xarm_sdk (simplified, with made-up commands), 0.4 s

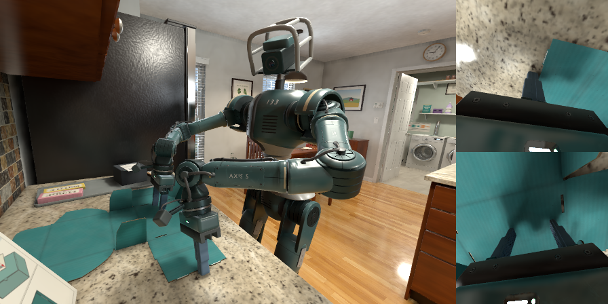R 503 -70 930, 14 0 -99, 2 -100 0, 70. L 494 269 928, -1 28 -96, 3 -96 -28, 0. Base. Camera 672 624 1266, -54 -82 -19, -84 54 3
right.set_servo_cartesian([502.9, -70.5, 930.0, 180.0, -8.3, 1.1])
right.set_gripper_position(541)
left.set_servo_cartesian([494.0, 268.9, 928.1, -163.9, 0.0, 1.5])
left.set_gripper_position(0)
base.move(0.0, 0.0, 0.0)

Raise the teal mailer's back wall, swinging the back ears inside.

right.set_servo_cartesian([503.0, -70.2, 918.1, 180.3, -8.0, 1.1])
left.set_servo_cartesian([495.7, 256.8, 923.7, -164.7, 0.1, 1.5])
left.set_gripper_position(5)
base.move(0.0, -0.2, 0.0)
